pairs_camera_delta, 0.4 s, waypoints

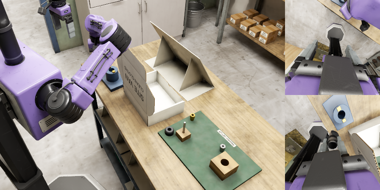R -213 -175 1420, 3 73 69, 98 -16 13, 32. L -345 -286 1236, 2 72 70, 73 47 -50, 94. Base. Camera 1056, -2 -72 -70

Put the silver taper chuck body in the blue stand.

R: position x=+32 y=-45 z=+49 rotation rx=+0.5 ry=-0.4 rz=-0.4 grip=-31 | L: position x=+0 y=+0 z=+0 rotation rx=+0.0 ry=+0.0 rz=-0.1 | base forward=+0 left=+0 turn_left=-0.1
